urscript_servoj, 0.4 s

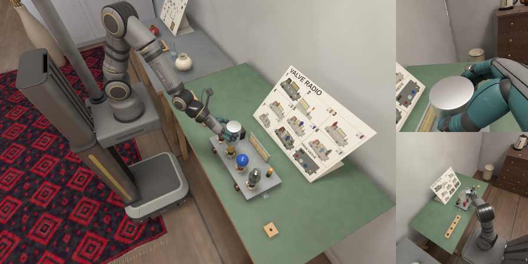R joints 10 15 -40 133 1 -26 78, 412 -356 220, 79 -16 -58, -21 -98 -1, 50, tips 13 6 105, 20 68 105, 6 69 105. Torso joints 585. Base. Camera 130 -727 835, 21 55 -81, 91 -42 -5
servoj([0.1728, 0.2659, -0.6928, 2.3130, 0.0179, -0.4603, 1.3602])
rq_move(98)
set_thumb([0.013, 0.006, 0.105])
set_index([0.020, 0.068, 0.105])
set_middle([0.006, 0.069, 0.105])
set_torso([0.585])
set_base([0.000, 0.000, 0.0000])

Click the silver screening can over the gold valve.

servoj([0.1962, 0.3297, -0.6652, 2.2998, 0.0116, -0.4839, 1.3902])
rq_move(146)
set_thumb([0.014, 0.032, 0.101])
set_index([0.019, 0.056, 0.103])
set_middle([0.005, 0.055, 0.102])
